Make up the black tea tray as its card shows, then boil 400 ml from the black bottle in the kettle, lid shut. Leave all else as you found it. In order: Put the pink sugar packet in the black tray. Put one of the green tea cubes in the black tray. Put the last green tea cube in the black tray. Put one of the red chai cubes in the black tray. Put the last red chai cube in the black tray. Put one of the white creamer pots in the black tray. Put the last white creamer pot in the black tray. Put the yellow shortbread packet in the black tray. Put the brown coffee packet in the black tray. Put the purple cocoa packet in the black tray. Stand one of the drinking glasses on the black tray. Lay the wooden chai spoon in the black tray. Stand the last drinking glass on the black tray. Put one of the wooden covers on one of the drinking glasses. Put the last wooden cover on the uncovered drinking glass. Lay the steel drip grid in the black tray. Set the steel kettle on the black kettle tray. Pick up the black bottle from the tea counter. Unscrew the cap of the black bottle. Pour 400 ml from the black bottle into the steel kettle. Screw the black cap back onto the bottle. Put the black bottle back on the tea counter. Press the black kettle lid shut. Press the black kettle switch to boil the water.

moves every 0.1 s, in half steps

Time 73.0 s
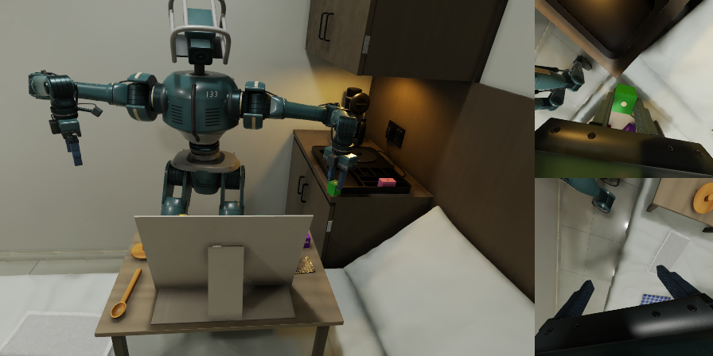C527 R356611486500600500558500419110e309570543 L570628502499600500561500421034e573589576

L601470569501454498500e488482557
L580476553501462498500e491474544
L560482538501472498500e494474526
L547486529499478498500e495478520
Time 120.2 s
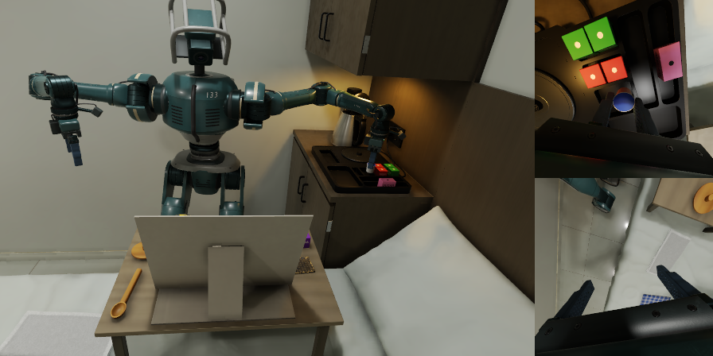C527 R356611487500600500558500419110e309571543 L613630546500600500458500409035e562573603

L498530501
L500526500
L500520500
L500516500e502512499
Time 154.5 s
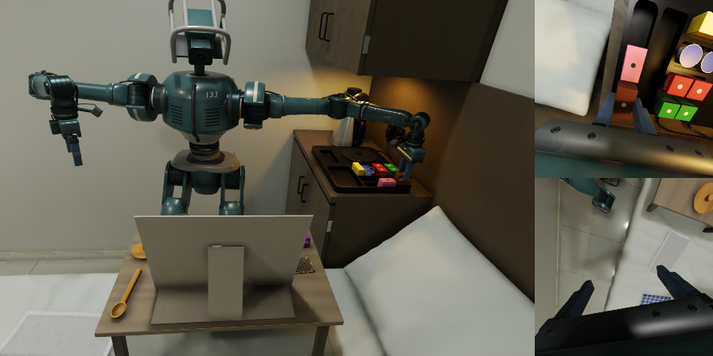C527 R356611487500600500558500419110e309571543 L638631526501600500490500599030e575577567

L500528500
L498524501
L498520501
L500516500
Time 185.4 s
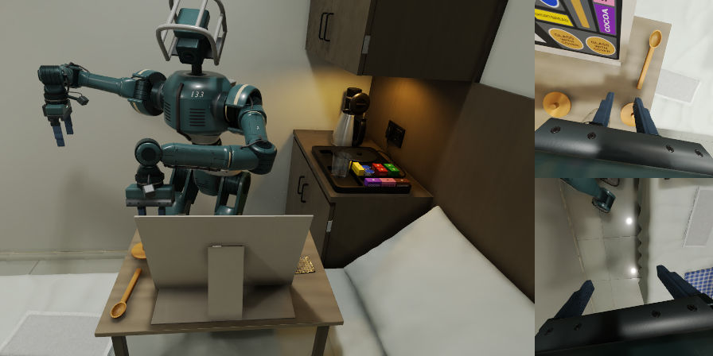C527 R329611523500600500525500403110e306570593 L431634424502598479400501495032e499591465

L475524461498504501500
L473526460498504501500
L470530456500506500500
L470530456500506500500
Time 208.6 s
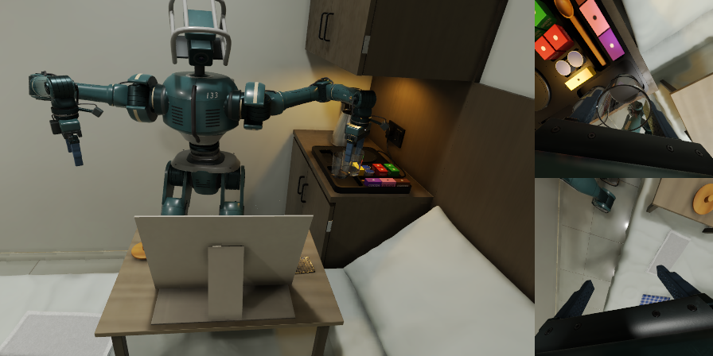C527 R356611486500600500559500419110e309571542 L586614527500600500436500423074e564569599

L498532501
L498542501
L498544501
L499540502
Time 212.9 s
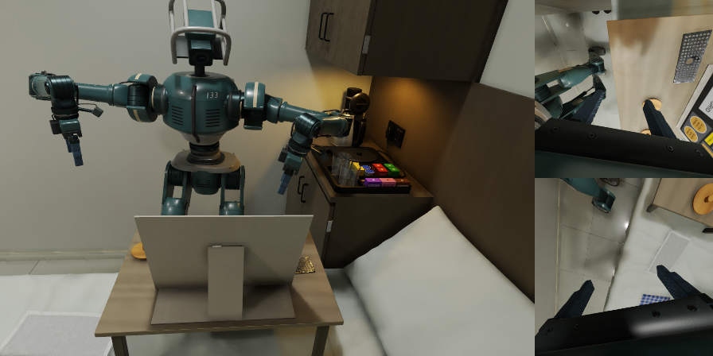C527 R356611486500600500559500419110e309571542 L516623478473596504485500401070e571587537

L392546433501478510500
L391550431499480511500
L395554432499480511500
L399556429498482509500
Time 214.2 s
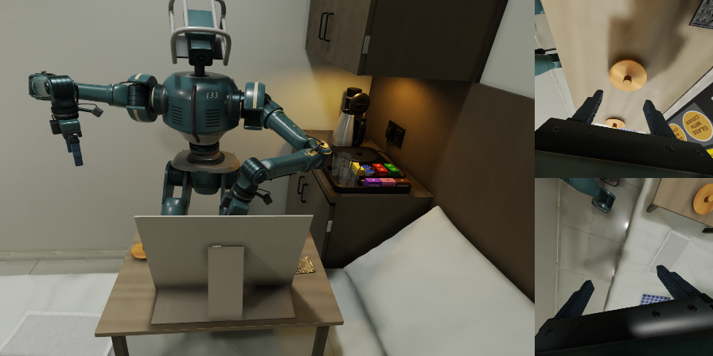C527 R356611486500600500559500419110e309571542 L475646451460592496511500401070e548604508

hold
L500506500501500502463
L502514499
L503524497500500500500
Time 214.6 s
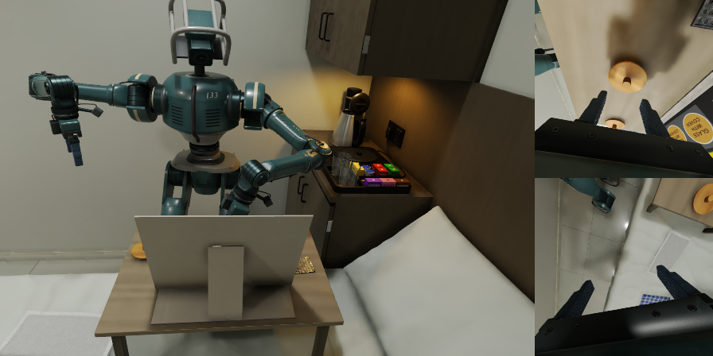C527 R356611486500600500559500419110e309571542 L475648451459591496510500401058e548605508

L503532497
L502538499
L502538499
L500530500
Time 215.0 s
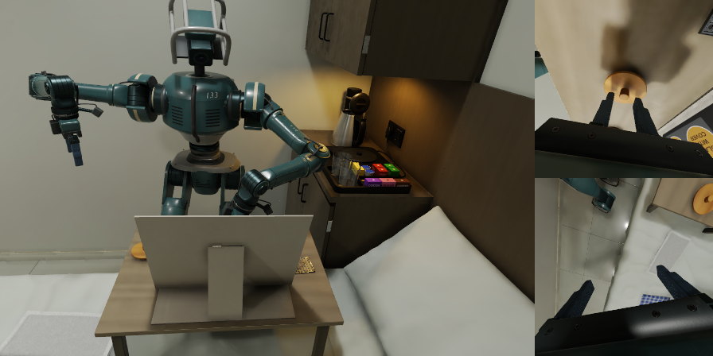C527 R356611486500600500559500419110e309571542 L476656450460591496511500401033e548607509

L500518500
L500510500
hold
L500500500
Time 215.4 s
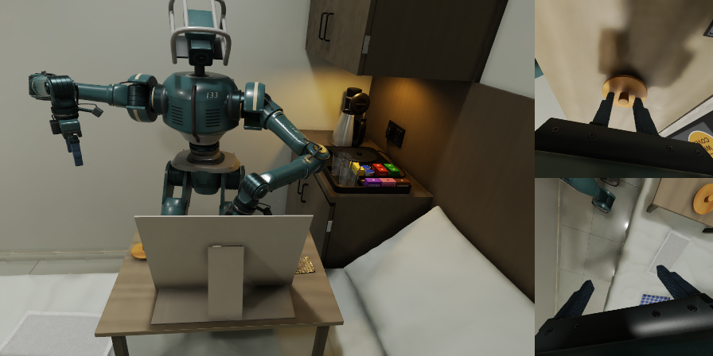C527 R356611486500600500559500419110e309571542 L476658450460591496511500401033e548608509

L500498500500500500479
hold
hold
hold
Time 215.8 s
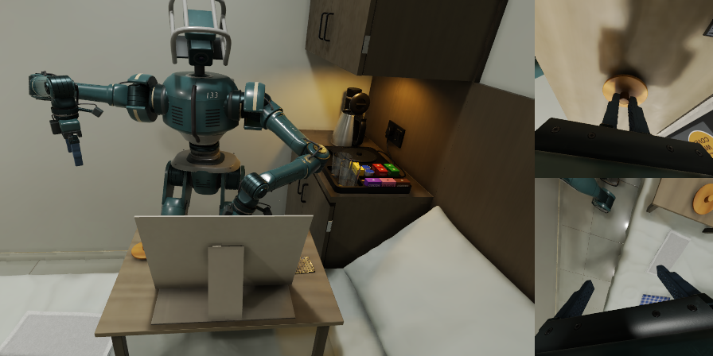C527 R356611486500600500559500419110e309571542 L476657450460591496511500401016e548608509

hold
hold
L500500500500500500496
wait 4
L500486500
L502468499
L510440506
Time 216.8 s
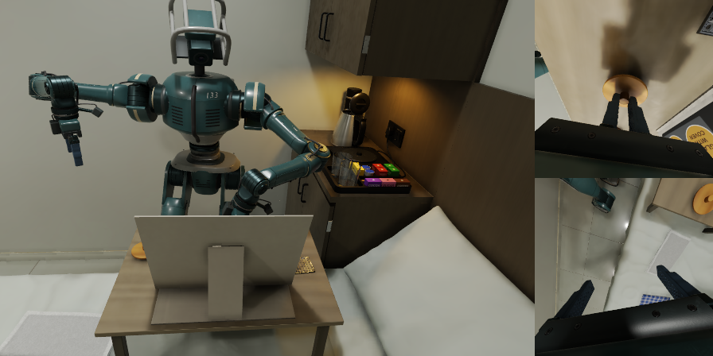C527 R356611486500600500559500419110e309571542 L476653450460591496511500401016e548607509

L522422515
L552418532
L577422550
L593430562
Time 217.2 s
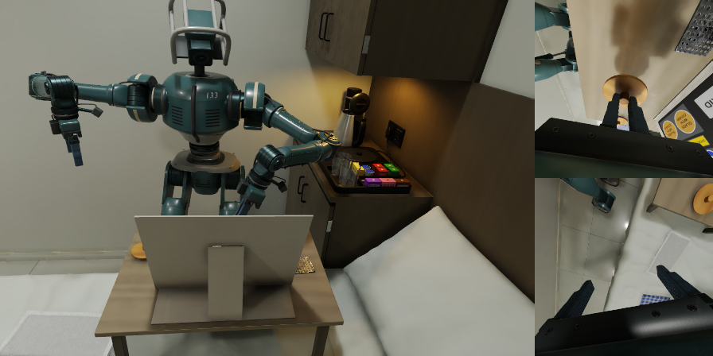C527 R356611486500600500559500419110e309571542 L488636458460591495511499401016e557600515

L598432565
L601438569
L602442575502500501500
L601446579
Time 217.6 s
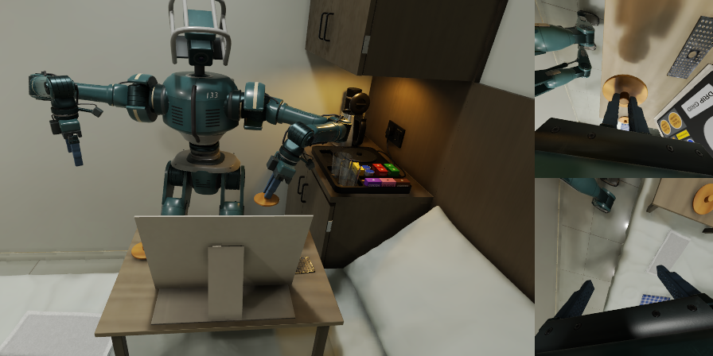C527 R356611486500600500559500419110e309571542 L509624473460591495511499401016e570590535

L600450581
L598456582
L593462579
L575470565
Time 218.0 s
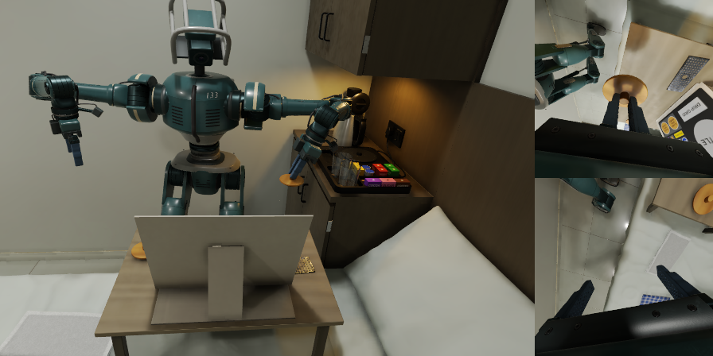C527 R356611486500600500559500419110e309571542 L526616488460591495511499401016e575577561

L556480549e495472569
L543486538e495486551
L543486536
L557482551
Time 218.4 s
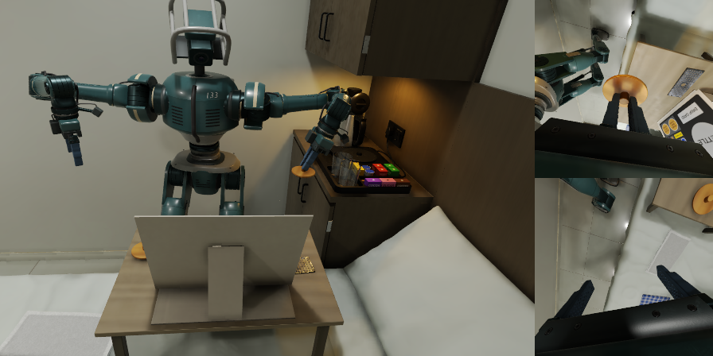C527 R356611486500600500559500419110e309571542 L538612499460591496510500401016e573572573

L575478571
L587474587
L591476594501502502500
L594480599e465488578
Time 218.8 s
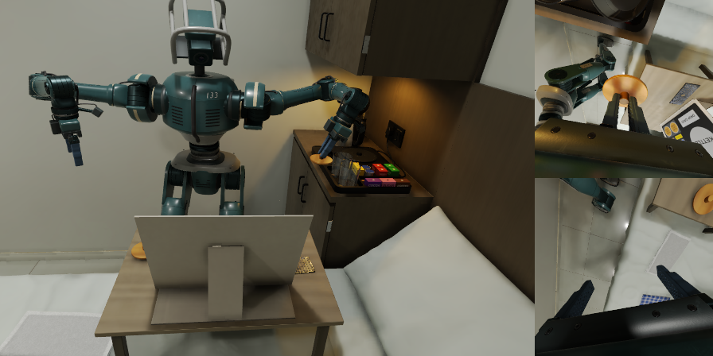C527 R356611486500600500559500419110e309571542 L556607517459591495510499400016e567565592

L592484600e466496567
L589490605502500499500e466496559
L586496606e463476549
L577502598e468476537
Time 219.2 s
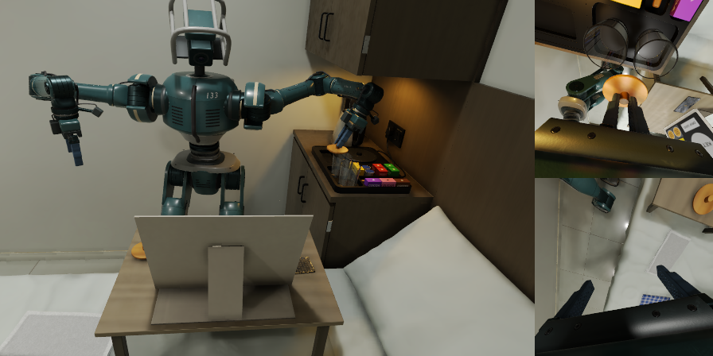C527 R356611486500600500559500419110e309571542 L573605536459591495510499401016e559563605

L568506586e476484527
L546512558e488498516
L527516532e496504507
L511514512
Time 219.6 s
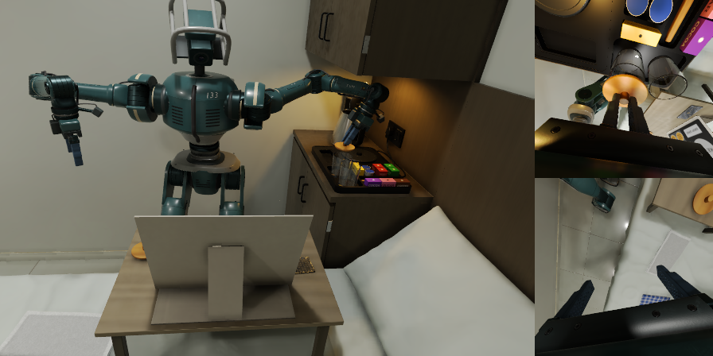C527 R356611486500600500559500419110e309571542 L583608550459591496510500400016e556562609

hold
hold
hold
hold
L499508498
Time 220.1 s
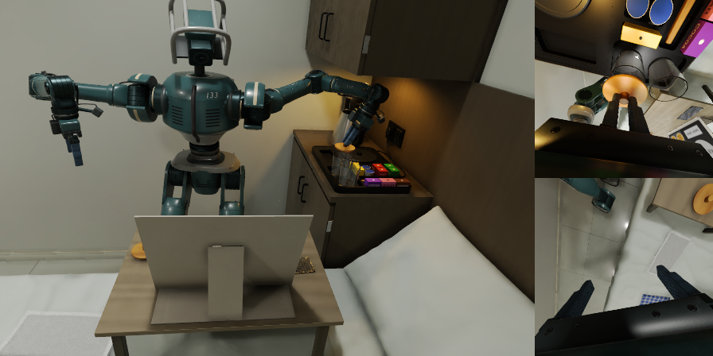C527 R356611486500600500559500419110e309571542 L583608550460591496510500400016e556562609

L497518497
L498530499500502500500
L500536500
L500532500
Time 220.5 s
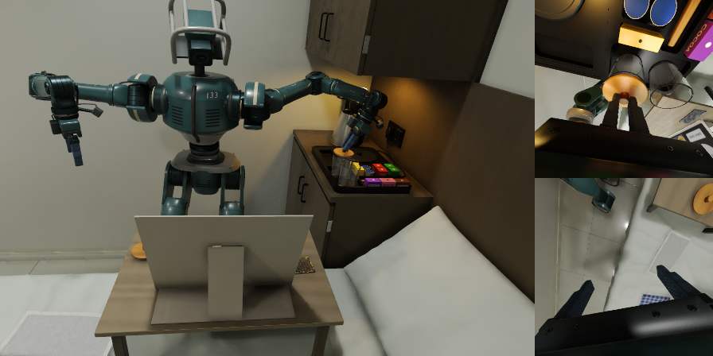C527 R356611486500600500559500419110e309571542 L583615550460591496509500400016e556563609

L500524500
L500512500
hold
hold
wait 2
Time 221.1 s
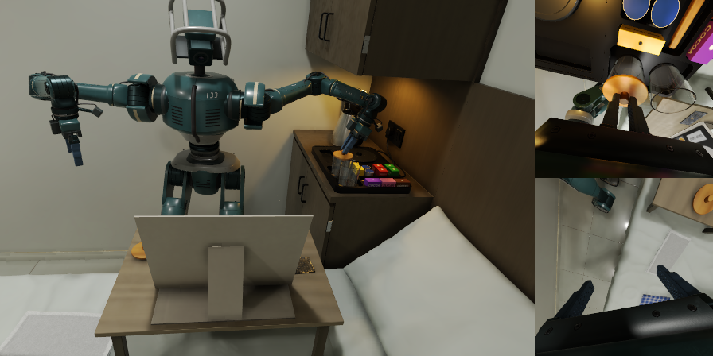C527 R356611486500600500559500419110e309571542 L583617550460591496509500400016e556564609

L500502500500500500513
hold
hold
hold
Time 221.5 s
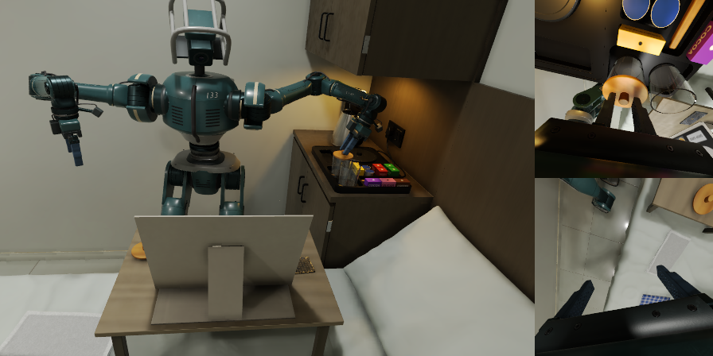C527 R356611486500600500559500419110e309571542 L583617550460591496509500400029e556564609

L500492500
L500478500
L494470493
L484472479
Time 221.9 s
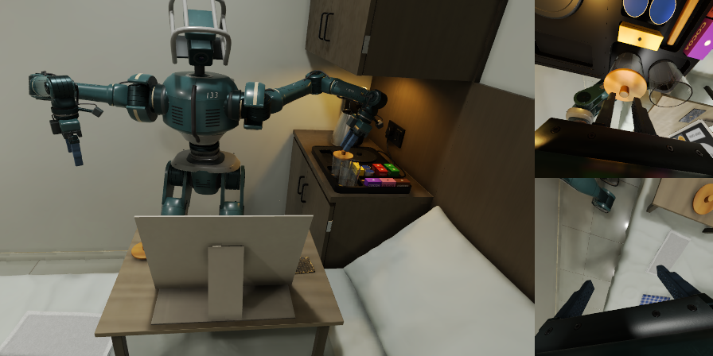C527 R356611486500600500559500419110e309571542 L582613549460591496509500400029e556563609

L466482455500502500500e509498487
L446494429500504500500e519504477
L431500409500504500500e527504462
L421500397500504500500e534502448
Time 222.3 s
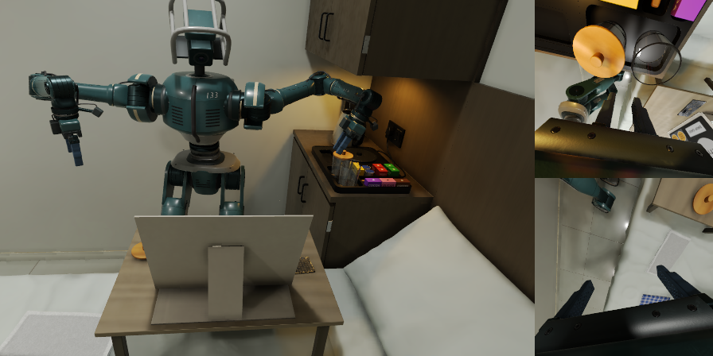C527 R356611486500600500559500419110e309571542 L570611533460592498507500400029e560563604

L412502393500506500505e539508436
L404504395e539514430
L398508403498504501500e537516426
L392510412498506501500e534522419
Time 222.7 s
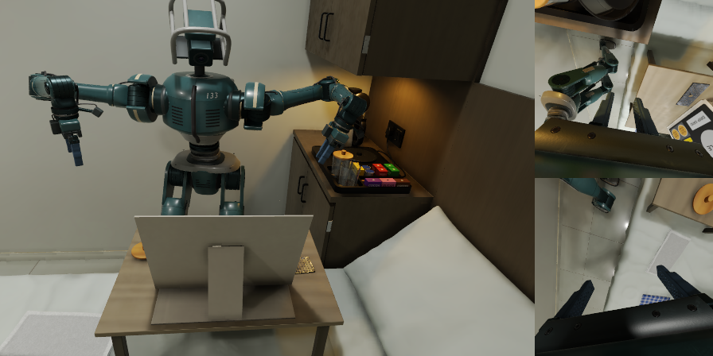C527 R356611486500600500559500419110e309571542 L550612512460592499503500400034e568565590

L386512418498506501500e532530411
L383516423498504501500
L380516430500504500500
L379518434500504500500
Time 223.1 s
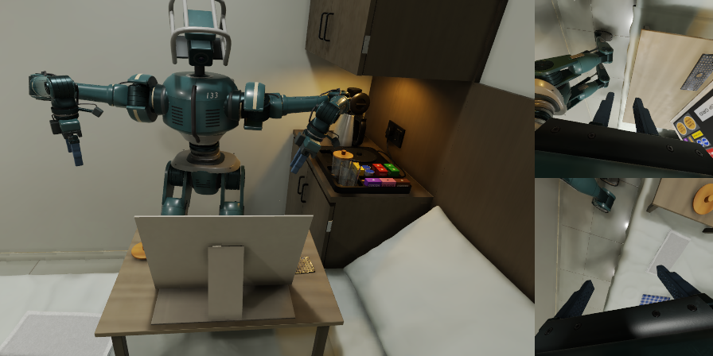C527 R356611486500600500559500419110e309571542 L525615497460592501499501400034e574573569

L393516445498504501500
L411514459498504501500
L432510470
L446508475
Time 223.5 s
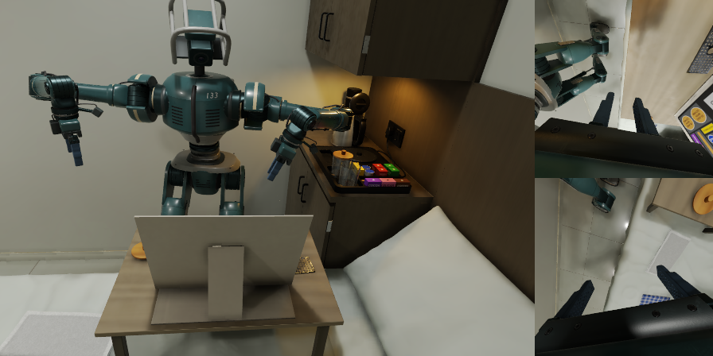C527 R356611486500600500559500419110e309571542 L507618488460592502497500400034e574583548

L439510473500502500500
L416516464500504500500e471534413
L393520454498504501500
L381524447498504501500
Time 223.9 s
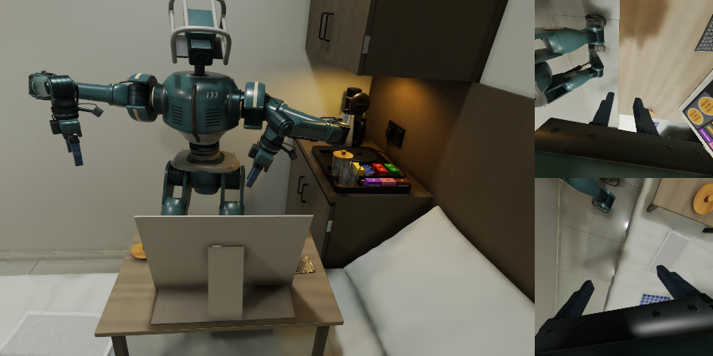C527 R356611486500600500559500419110e309571542 L492620481460592502494500400034e567591529

L376528446500506500500
L376528444
L377532441498504501500
L379534439498504501500
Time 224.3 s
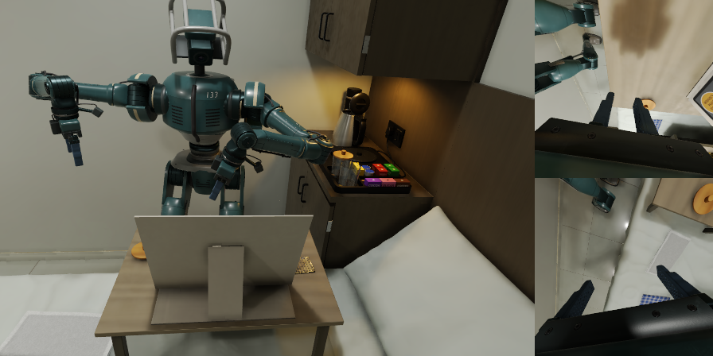C527 R356611486500600500559500419110e309571542 L463627468460591504490500400034e548599506

L380538438498504501500
L382540438498504501500
L384544435498504501500
L385546433498504501500
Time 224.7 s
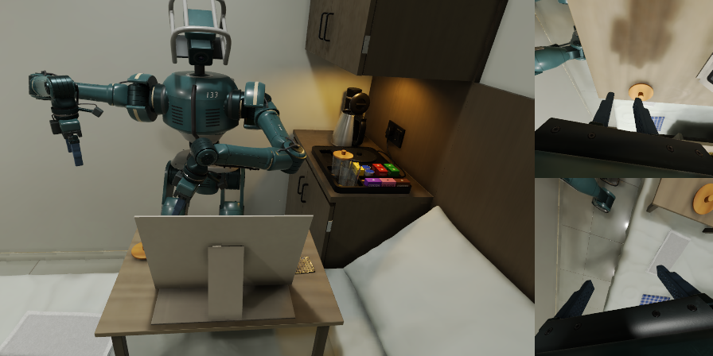C527 R356611486500600500559500419110e309571542 L438635454460592506487500401034e525602492

L393546437498504501500
L405544444498504501500
L428540455
L457536472
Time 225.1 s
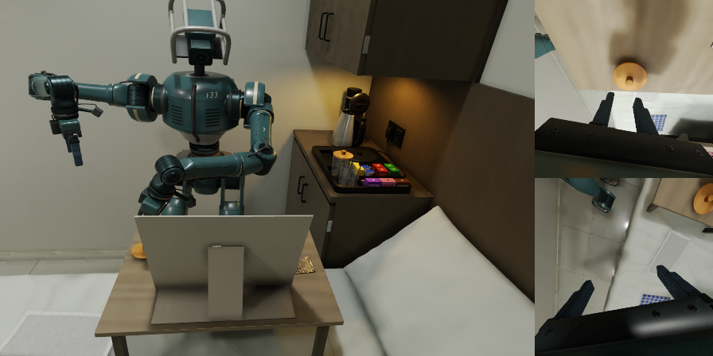C527 R356611486500600500559500419110e309571542 L420643445460592507485500401034e501602487

L484526486
hold
L499502496
L499500498500500500500
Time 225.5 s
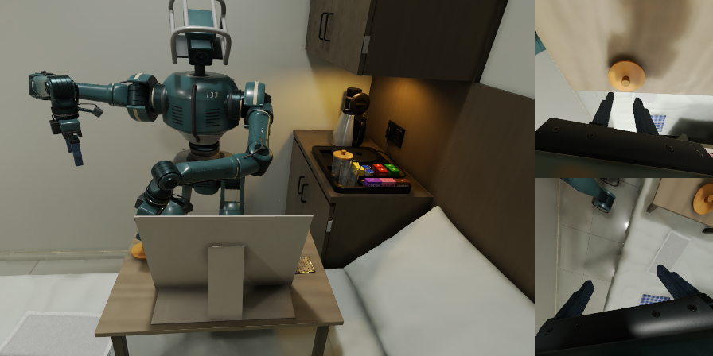C527 R356611486500600500559500419110e309571542 L418646443460591506485500401034e498603487

hold
hold
L502506499
L502514499
L502526499
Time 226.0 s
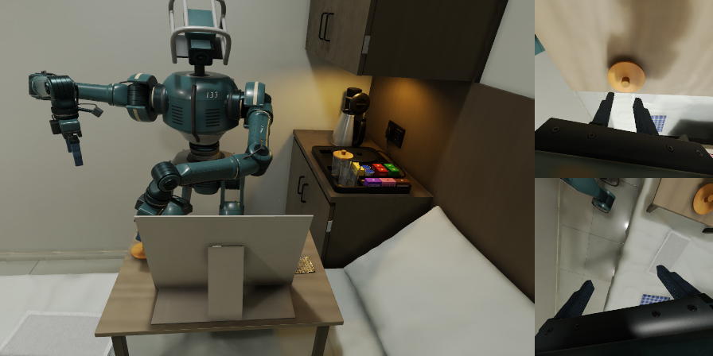C527 R356611486500600500559500419110e309571542 L418648443460591506485500401034e498604487

L500532500
L501538502
L500538500
L500530500
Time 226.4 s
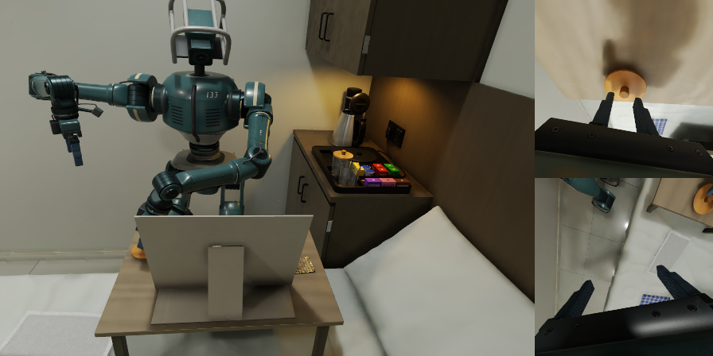C527 R356611486500600500559500419110e309571542 L418655443460591506485500401034e498607488

L500518500
L500508500
hold
hold
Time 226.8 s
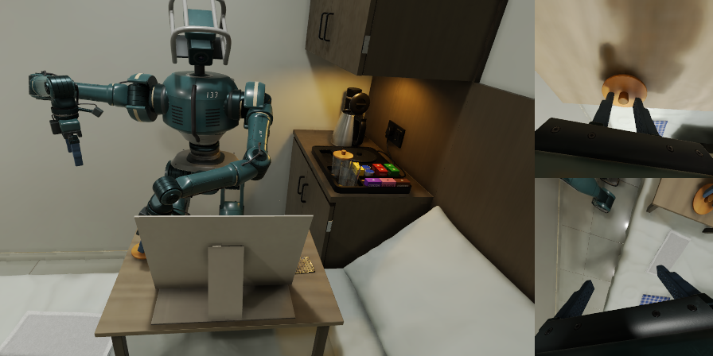C527 R356611486500600500559500419110e309571542 L418657443460591506485500401034e497608489

L500500500500500500479
hold
hold
hold
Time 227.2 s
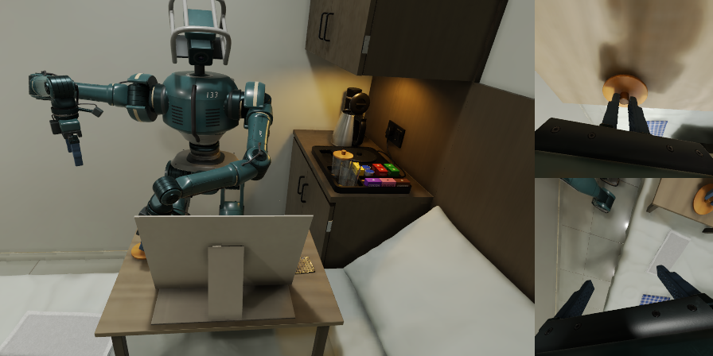C527 R356611486500600500559500419110e309571542 L418657443460591506485500401016e497608489

hold
hold
L500500500500500500496
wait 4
L500486500
L502468501
L511442503
L526428512
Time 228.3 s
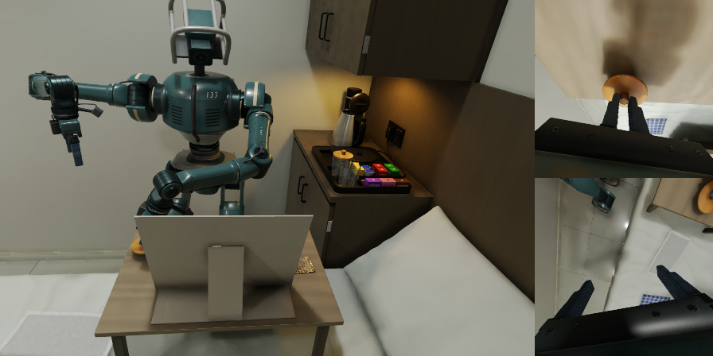C527 R356611486500600500559500419110e309571542 L419651443460591506485500401016e499605488

L552428526500498500500
L580438539500496500500
L600444548502496501500
L609446554502496501500
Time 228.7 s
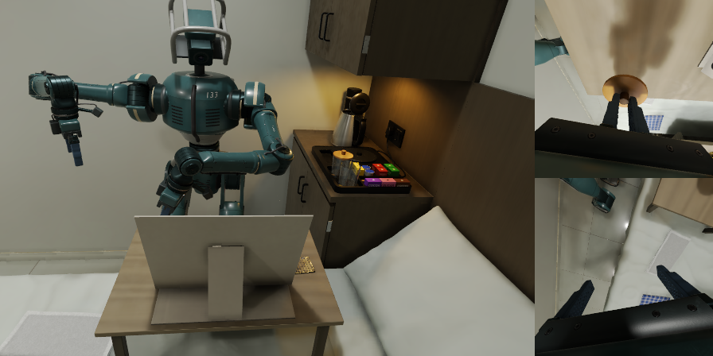C527 R356611486500600500559500419110e309571542 L434637451460591504487499401016e518602490

L612450555502496499500
L614450557502496499500
L616454554502496499500
L617456552502496499500
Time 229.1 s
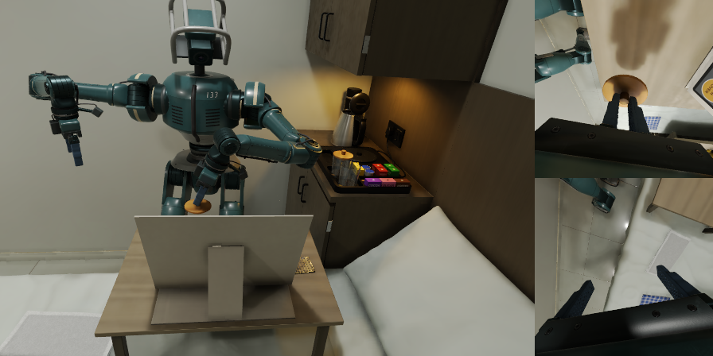C527 R356611486500600500559500419110e309571542 L458627462459591503491499400016e541599500

L619460552502494499500
L621462551
L623464550502496499500
L620466549502496501500
